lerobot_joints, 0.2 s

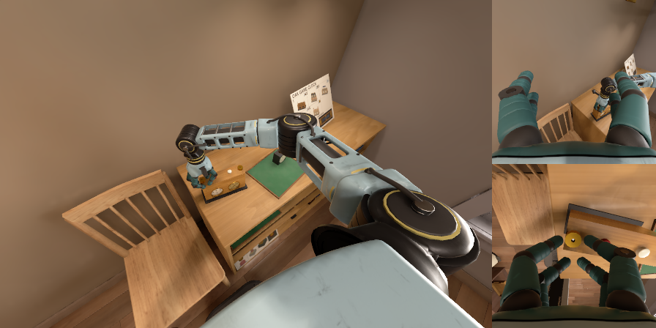R joints 78 27 -92 78 -99 81 -41, 529 -115 133, 0 -1 -100, 7 -100 1, 28, tips 19 -23 131, 19 22 131, -19 12 128, -19 -13 128. L joints 25 55 20 141 -98 66 -75, 435 198 561, 79 -60 -14, -61 -79 -1, 112, tips 19 66 131, 19 -66 131, -19 -66 131, -19 66 131. Torso joints 775. Base. Head -33 48. Camera 119 -42 672, 55 -37 -75, -55 -83 0
{"right_j1.pos": 78.3, "right_j2.pos": 26.6, "right_j3.pos": -92.4, "right_j4.pos": 77.9, "right_j5.pos": -99.1, "right_j6.pos": 80.6, "right_j7.pos": -41.4, "right_grip.pos": 25, "right_thumb_x.pos": 18.5, "right_thumb_y.pos": -22.7, "right_thumb_z.pos": 130.8, "right_index_x.pos": 18.6, "right_index_y.pos": 21.7, "right_index_z.pos": 131.0, "right_middle_x.pos": -18.6, "right_middle_y.pos": 12.2, "right_middle_z.pos": 128.4, "right_ring_x.pos": -18.6, "right_ring_y.pos": -13.0, "right_ring_z.pos": 128.5, "left_j1.pos": 25.2, "left_j2.pos": 55.1, "left_j3.pos": 20.4, "left_j4.pos": 141.1, "left_j5.pos": -98.4, "left_j6.pos": 66.1, "left_j7.pos": -75.0, "left_grip.pos": 100, "left_thumb_x.pos": 18.6, "left_thumb_y.pos": 66.1, "left_thumb_z.pos": 131.0, "left_index_x.pos": 18.6, "left_index_y.pos": -66.1, "left_index_z.pos": 131.0, "left_middle_x.pos": -18.6, "left_middle_y.pos": -66.1, "left_middle_z.pos": 131.0, "left_ring_x.pos": -18.6, "left_ring_y.pos": 66.2, "left_ring_z.pos": 131.0, "t1.pos": 774.6, "forward.pos": 0.0, "left.pos": 0.0, "turn_left.pos": 0.0, "pan.pos": -33.4, "tilt.pos": 48.4}

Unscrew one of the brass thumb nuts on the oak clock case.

{"right_j1.pos": 78.6, "right_j2.pos": 24.8, "right_j3.pos": -92.5, "right_j4.pos": 76.6, "right_j5.pos": -98.6, "right_j6.pos": 80.3, "right_j7.pos": -6.2, "right_grip.pos": 27, "right_thumb_x.pos": 18.5, "right_thumb_y.pos": -23.6, "right_thumb_z.pos": 131.0, "right_index_x.pos": 18.6, "right_index_y.pos": 22.7, "right_index_z.pos": 131.2, "right_middle_x.pos": -18.6, "right_middle_y.pos": 21.7, "right_middle_z.pos": 130.9, "right_ring_x.pos": -18.6, "right_ring_y.pos": -21.1, "right_ring_z.pos": 130.6, "left_j1.pos": 25.6, "left_j2.pos": 55.3, "left_j3.pos": 20.2, "left_j4.pos": 141.0, "left_j5.pos": -98.3, "left_j6.pos": 66.1, "left_j7.pos": -74.8, "left_grip.pos": 100, "left_thumb_x.pos": 18.6, "left_thumb_y.pos": 66.1, "left_thumb_z.pos": 131.0, "left_index_x.pos": 18.6, "left_index_y.pos": -66.2, "left_index_z.pos": 131.0, "left_middle_x.pos": -18.6, "left_middle_y.pos": -66.2, "left_middle_z.pos": 131.0, "left_ring_x.pos": -18.6, "left_ring_y.pos": 66.2, "left_ring_z.pos": 131.0, "t1.pos": 773.5, "forward.pos": -0.1, "left.pos": -0.1, "turn_left.pos": 0.0, "pan.pos": -33.4, "tilt.pos": 48.4}
